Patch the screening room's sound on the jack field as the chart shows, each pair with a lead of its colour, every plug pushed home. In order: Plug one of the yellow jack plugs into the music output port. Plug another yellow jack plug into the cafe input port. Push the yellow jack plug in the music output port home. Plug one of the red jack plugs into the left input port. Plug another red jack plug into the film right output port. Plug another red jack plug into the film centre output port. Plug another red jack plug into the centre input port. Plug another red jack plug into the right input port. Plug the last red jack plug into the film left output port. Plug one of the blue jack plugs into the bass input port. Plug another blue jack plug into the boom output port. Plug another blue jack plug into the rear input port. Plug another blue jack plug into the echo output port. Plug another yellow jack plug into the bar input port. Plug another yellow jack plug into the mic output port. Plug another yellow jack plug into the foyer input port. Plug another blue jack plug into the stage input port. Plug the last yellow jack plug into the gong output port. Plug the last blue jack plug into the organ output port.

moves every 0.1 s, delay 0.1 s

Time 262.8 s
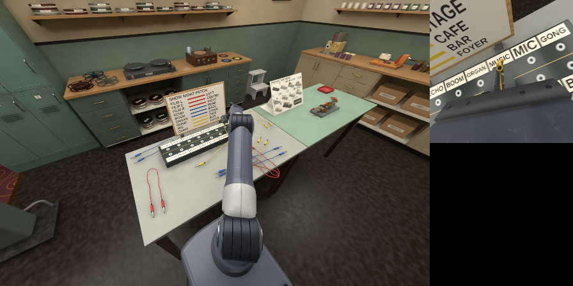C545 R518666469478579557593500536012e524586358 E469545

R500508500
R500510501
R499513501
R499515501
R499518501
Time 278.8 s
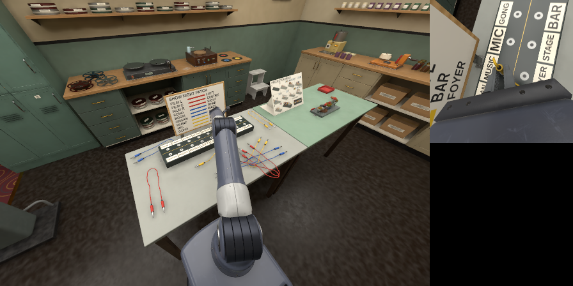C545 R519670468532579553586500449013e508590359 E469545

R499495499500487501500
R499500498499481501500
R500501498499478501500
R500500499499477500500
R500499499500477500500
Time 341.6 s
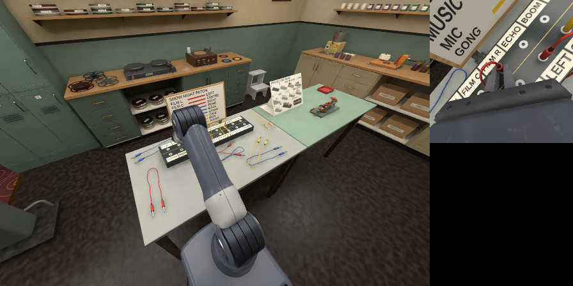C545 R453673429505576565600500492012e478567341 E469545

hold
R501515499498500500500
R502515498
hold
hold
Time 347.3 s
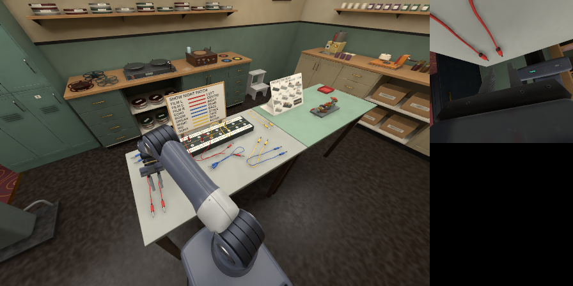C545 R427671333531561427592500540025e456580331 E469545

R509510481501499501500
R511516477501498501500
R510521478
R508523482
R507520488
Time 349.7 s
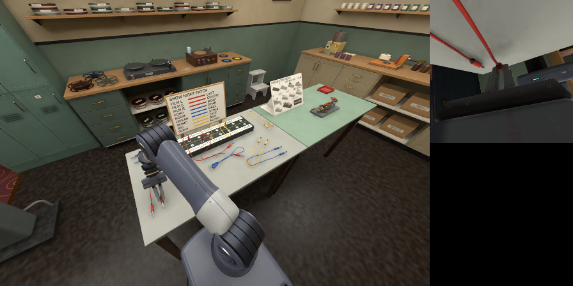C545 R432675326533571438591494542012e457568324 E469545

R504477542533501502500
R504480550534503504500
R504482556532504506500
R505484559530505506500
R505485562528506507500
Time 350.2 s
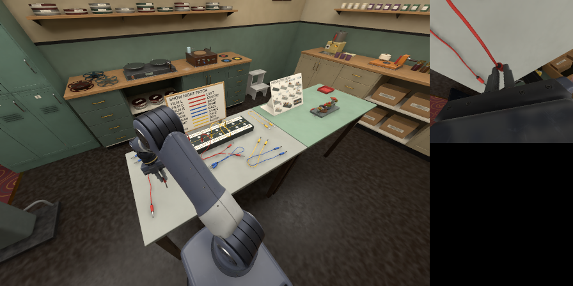C545 R434664352526596487593478529012e468552317 E469545

R505487562526505508500
R505488563524505508500
R505489562523504508500
R505491562522503508500
R505492561521503509500
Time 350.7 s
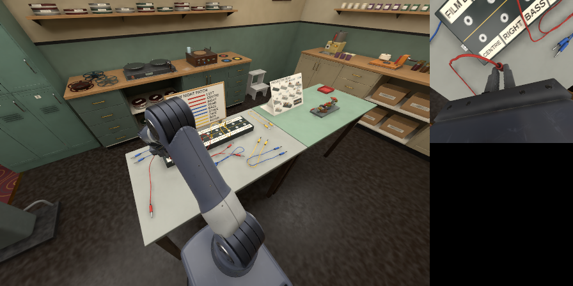C545 R435658386513595530598483511012e474550320 E469545

R505494560520502510500
R505497560519501510500
R504505550515500508500
R503513535511499506500
R502516520506499504500
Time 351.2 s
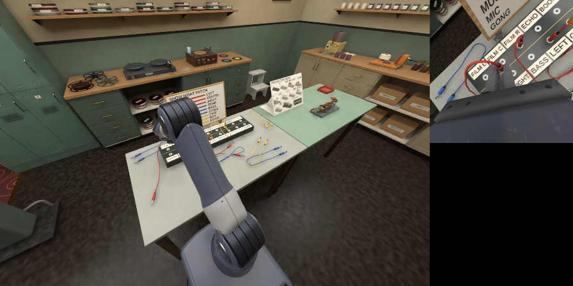C545 R437658415499582558600497505012e476556329 E469545

R502517508502500502500
R501512501
R501505500
hold
hold
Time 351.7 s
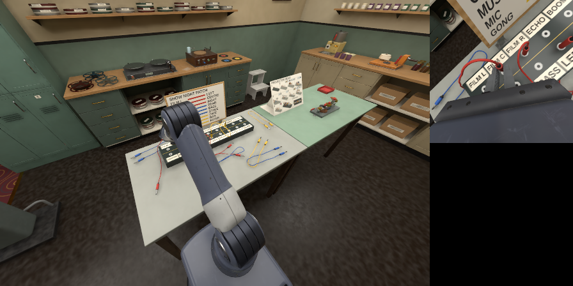C545 R437664419497580561600500506012e475560332 E469545

hold
R501500499501500500500
R501503499502500500500
R500504499502500500500
R500504499
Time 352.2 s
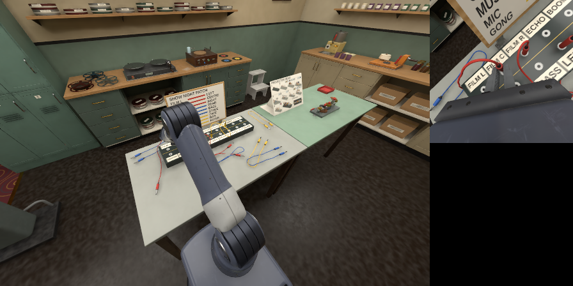C545 R437665419497578562600499506012e474560332 E469545

R501504499
R502505499
R502508500
R501511499
R501513499
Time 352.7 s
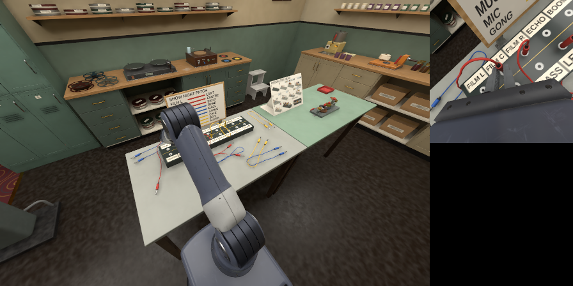C545 R437666420497577564600499505012e474561333 E469545

R500515499
R501518499
R501520499
R501523499
R500501501499500500500
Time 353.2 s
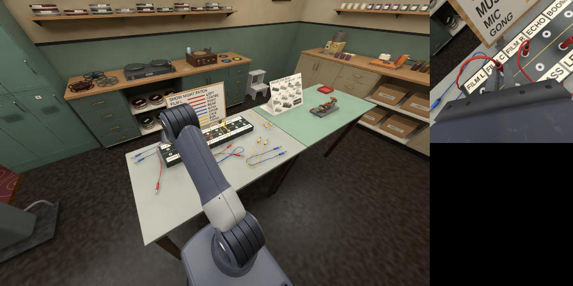C545 R437666420497576565600499505012e473562334 E469545

hold
R501500501499500500500
hold
hold
hold
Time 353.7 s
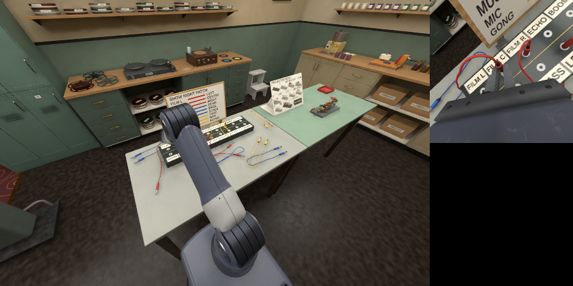C545 R437666420497576565600499506012e474561333 E469545

R501500499
R501501499
R501503499
hold
hold
R502500500
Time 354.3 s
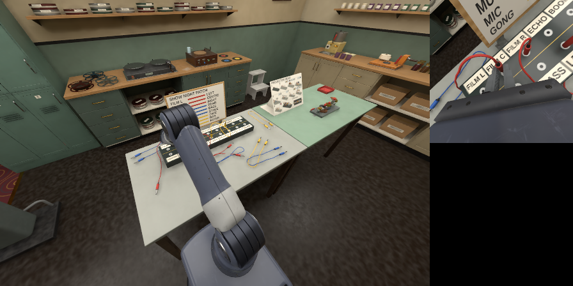C545 R437667419498576564600499505012e473562333 E469545

R502501500
R502502500
R502503500
hold
hold
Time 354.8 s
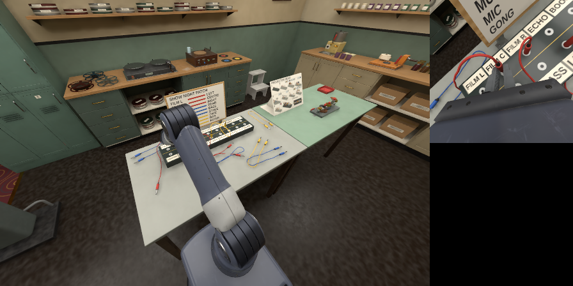C545 R437668420497576565600499506012e473562333 E469545

hold
R502503501
R502503500
R503502500
R502503500
hold
R501503499
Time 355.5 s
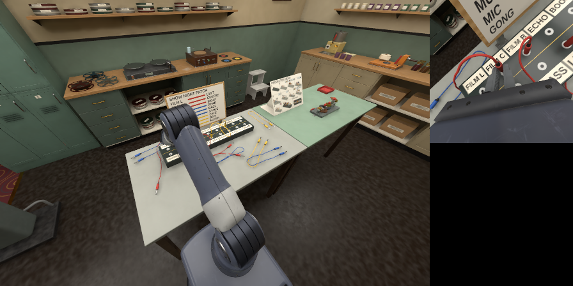C545 R437668420497576565600499505012e473562333 E469545

R501502500
R501503501
R501503502
R502503502
hold
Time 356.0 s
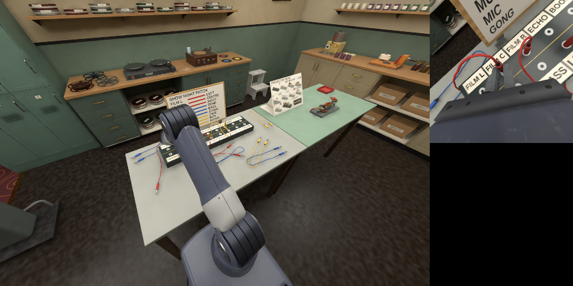C545 R437668420497576565600499505012e473562334 E469545

R503502502
hold
R504502501
R504503501
hold
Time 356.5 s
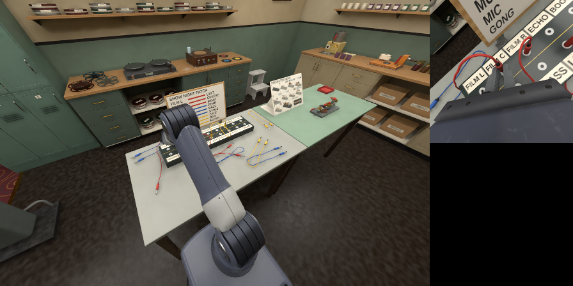C545 R437668420496576565600500506012e473562333 E469545

R504503499
hold
R503503499
R503503498
R502503498
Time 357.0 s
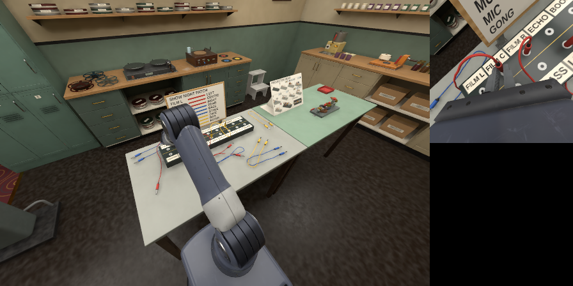C545 R437668419496576565600500506012e473562333 E469545

R501503498
hold
R500503498
R500503499
R499503500
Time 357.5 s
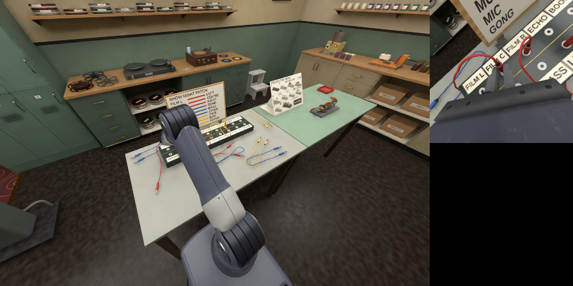C545 R436668419498576565600499505012e473562333 E469545

hold
R499503500
R499503502
hold
R499503503
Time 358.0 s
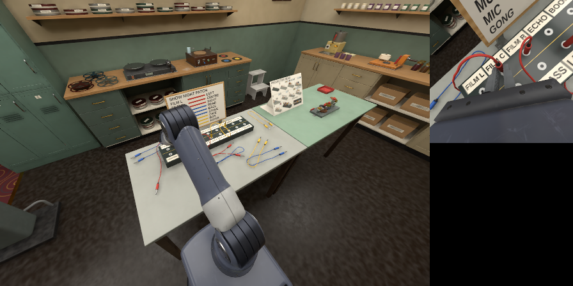C545 R436668420498576565600498505012e472563334 E469545

R500502503
R501502504
R501502505
R502502504
R502502504
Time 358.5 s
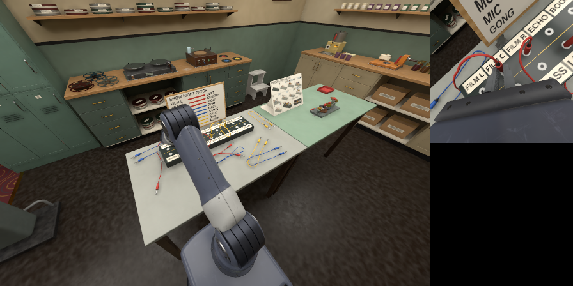C545 R437668420498577564600499505012e473563334 E469545

R503502503
R503503501
R502502500
R502502499
R501503498
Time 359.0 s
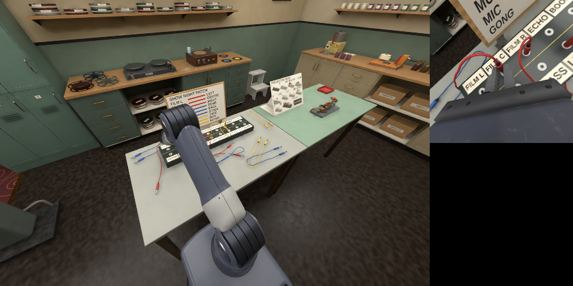C545 R437668420497576565600499506012e473562333 E469545

hold
R501503498
hold
R502503498
R502503497
R503503496
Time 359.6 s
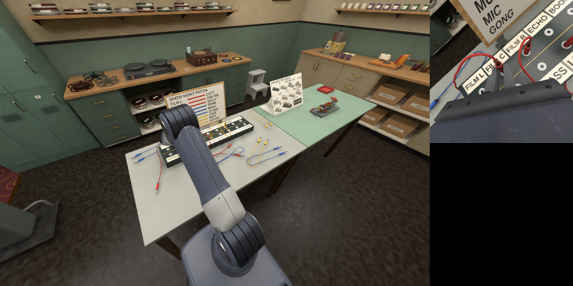C545 R437668419497575566600499505012e473562333 E469545

hold
R502503496
R501503497
R501503498
R501503499
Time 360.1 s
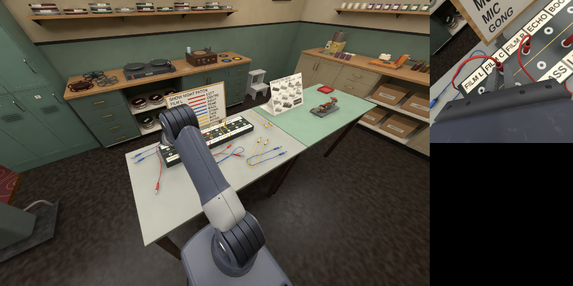C545 R437669419497576565600499505012e473562333 E469545

hold
R501504499
R501504499500500500500
R501504500
R501505500500500499500
R501505500501500499500
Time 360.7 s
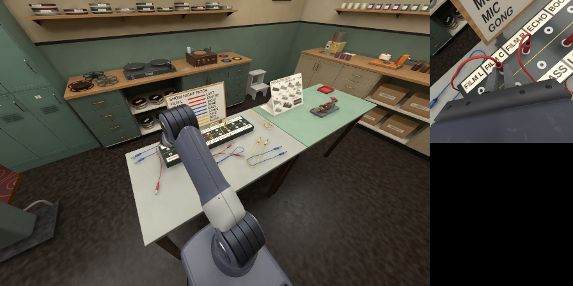C545 R437669419498575566600499505012e472563333 E469545

R501505500
R501504500
R501505500500501500500
R501505500501501499500
hold
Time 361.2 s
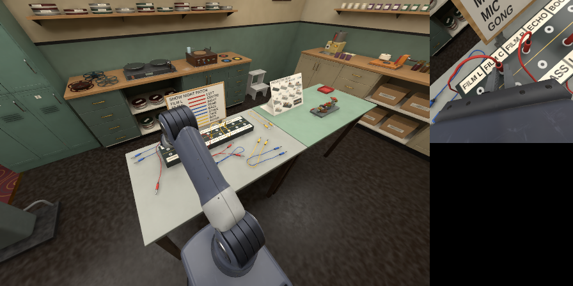C545 R437670419498574567600498505013e472564334 E469545

R501506500
R502506500500500500500
R502507499
R502507500500501499500
R502506500500501499500
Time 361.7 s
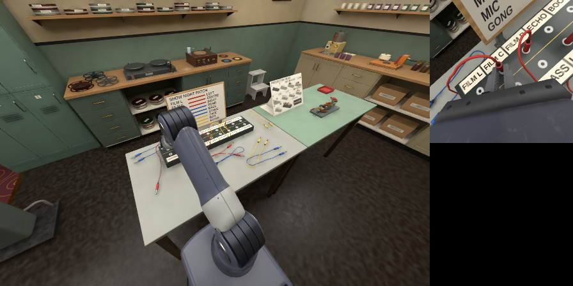C545 R437671419498572569600498505012e471564334 E469545

R502506500500500499500
R501507499501500500500
hold
R501506500
R501506500500500500500
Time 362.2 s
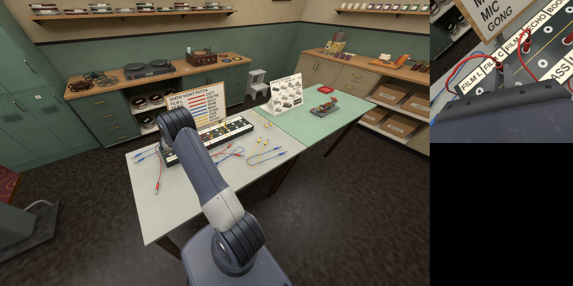C545 R437671419499570571600497504012e470565334 E469545

hold
R502506500500500499500
R502506500500500499500
R502506499500501499500
R502507499500501499500
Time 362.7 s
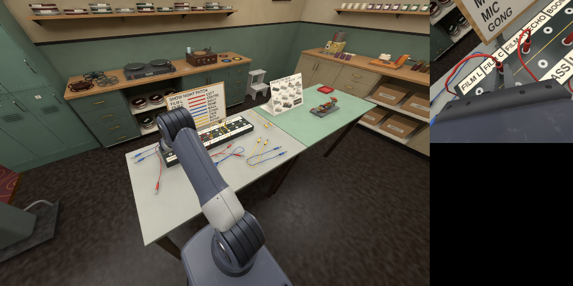C545 R437671419499569573600497504012e470565333 E469545

R502507499500500499500
R502506500500500500500
R502506500500500500500
hold
R501506500500500499500
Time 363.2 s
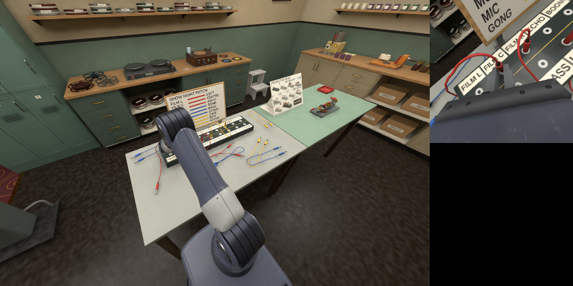C545 R437671419500567574600497503012e470565333 E469545

R501507500501500499500
R501505499
R502504499
hold
R502503499
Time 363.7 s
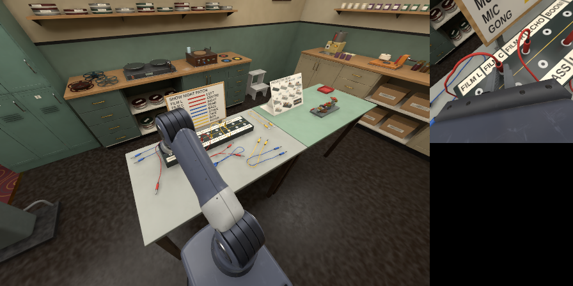C545 R437671419500566576600497503012e469565333 E469545

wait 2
R501503499499501500500
hold
R501504499
R501505499
R501506499
hold
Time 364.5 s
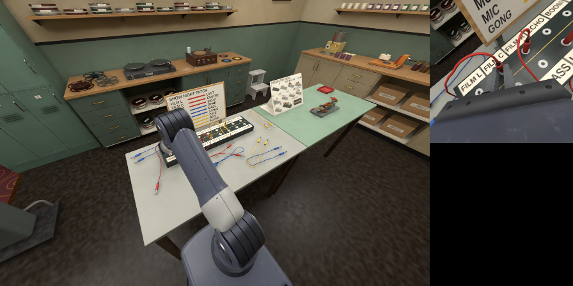C545 R437671419500565576600497502012e469566333 E469545

R501507499
hold
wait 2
R501500500500500500500
hold
hold
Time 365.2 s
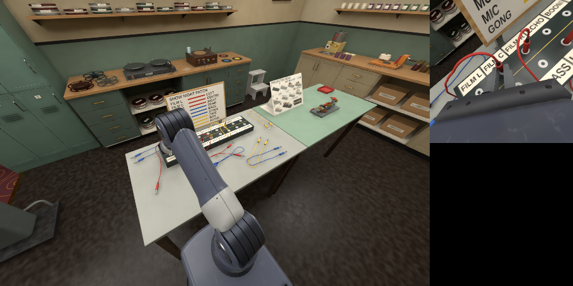C545 R437671418500565576600497502012e469565333 E469545

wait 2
R500501500
R500504500
R500507500
R500509500
R501511500
R501512500
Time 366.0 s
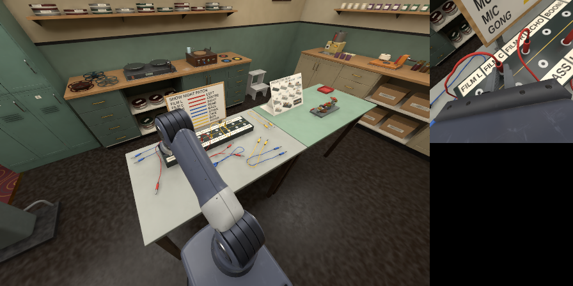C545 R437672419501564577600497502012e468567334 E469545

R501509499
R501508499
R501509499
R501510499499500500500
R501511500
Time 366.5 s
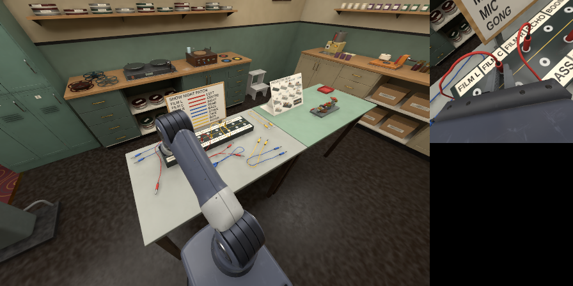C545 R437674419500564577600497502012e468568334 E469545

hold
hold
R501506499
R501502499
R501499499
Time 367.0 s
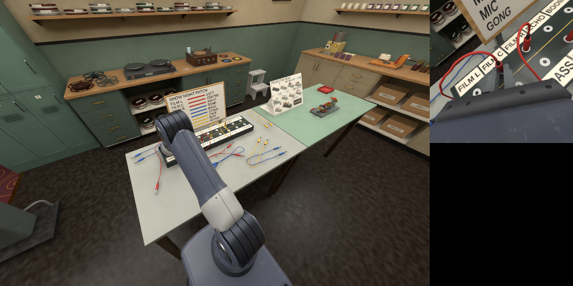C545 R437674419500564577600497502012e468568334 E469545

R501496499
hold
hold
R501499499
hold
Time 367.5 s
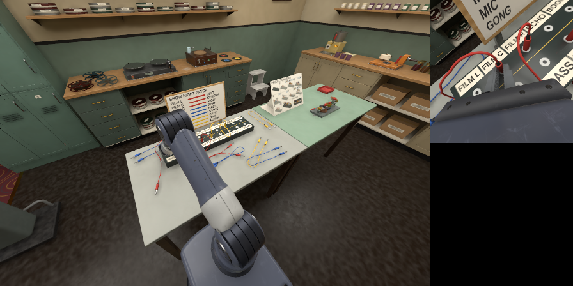C545 R437674418500565576600497502012e469567334 E469545

hold
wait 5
R501499499500500500513
hold
hold
hold
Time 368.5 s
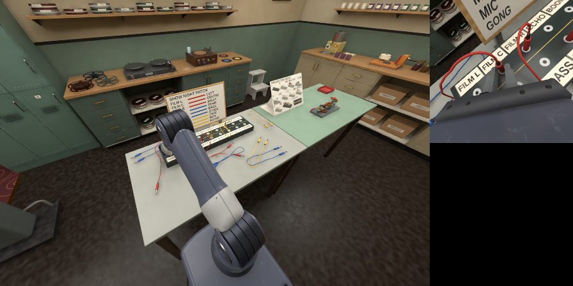C545 R437674418500565576600497502022e468567334 E469545

hold
R501496498
R501489493
R500480485
R500471477
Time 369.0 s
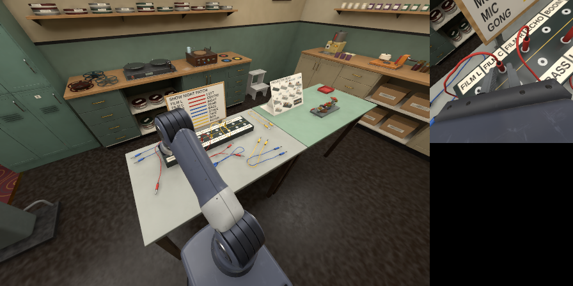C545 R437669415500565576600497502025e469563331 E469545

R500463471501501499500
R501459468501502499505
R500461469499507497500
R498466473496513494500
R494477472489517492500
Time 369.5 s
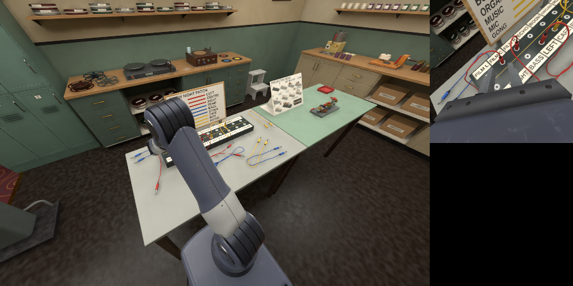C545 R436650401508565576600494494030e472550318 E469545

R491490467481518491500
R486500462472516493500
R482508459466513496500
R480513460462508499500
R481517463461504502500
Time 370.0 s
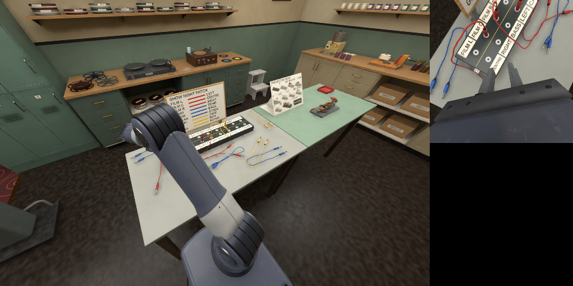C545 R428649380534590528593472477030e465554316 E469545

R483519467461502505500
R485520471462500508500
R486522474462498510500
R487523477463496512500
R489523480465495514500
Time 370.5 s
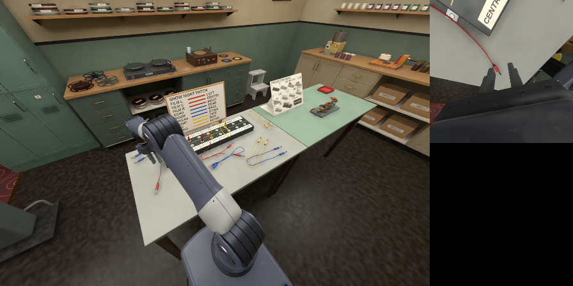C545 R420659366524592468596474496030e461567327 E469545

R492522484468496516500
R495520489473497515500
R498515493481498511500
R499509496490499507500
R500504498496499503500
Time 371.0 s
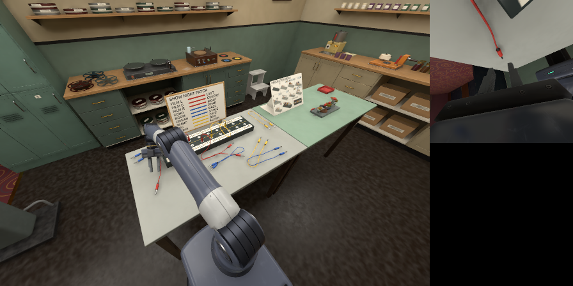C545 R416669359507570429600499509030e461591341 E469545

R501501499
hold
hold
R501500499500500500495
R502503494
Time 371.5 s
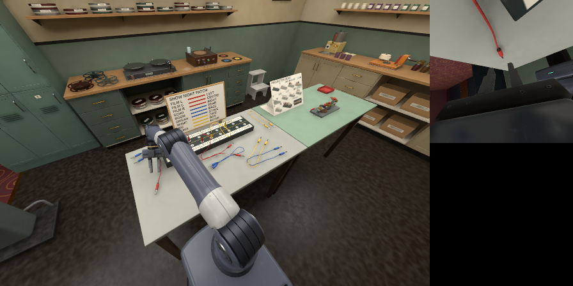C545 R416669359507570429600500510028e461592341 E469545

R502508488
R502513482
R503519477
R503523477
R503525481501500500500
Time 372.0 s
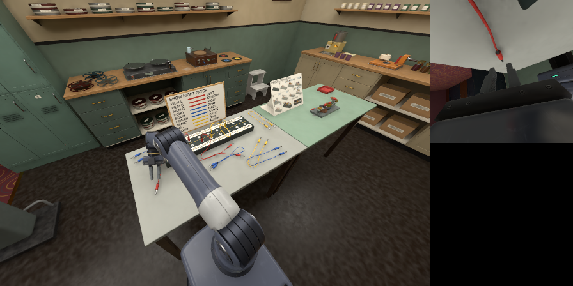C545 R417678349507570429600500510025e459589338 E469545

R503522488
R502516493
R501510496
R501505499
R501501500
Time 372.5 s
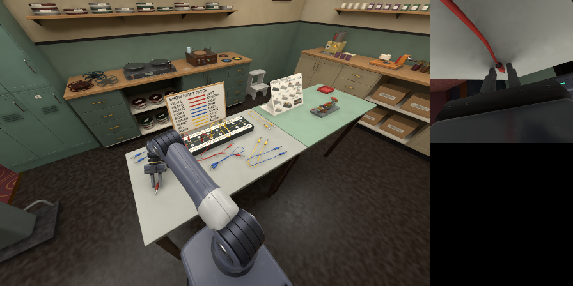C545 R418686345507570429600499510025e458591338 E469545

hold
R501499500500500500474
hold
R501499499
hold
hold
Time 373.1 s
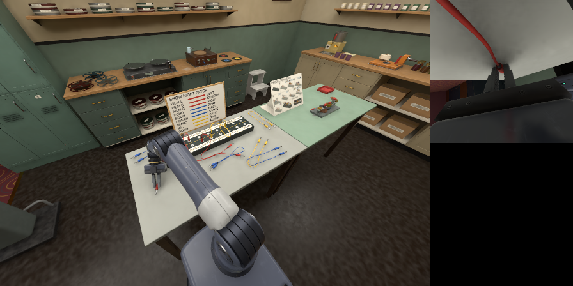C545 R418686345507570429600499510012e458591338 E469545

hold
R501499500
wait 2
R501492501
R501483503501500500500
R501471506505500499500
R501462508510499498500
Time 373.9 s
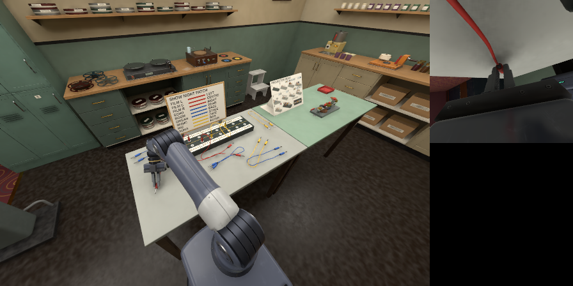C545 R418683346507571430600499510012e458589338 E469545

R503453511519499496500
R505450514527500495500
R506449520533500497500
R507451525536500498500
R508454530537500500500
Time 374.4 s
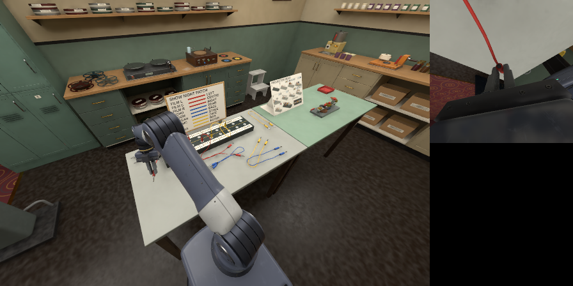C545 R419656355513594469599489507012e466556320 E469545

R509456536538500502500
R510463541537499503500
R511468547538498505500
R512477553537495506500
R512486556535492507500
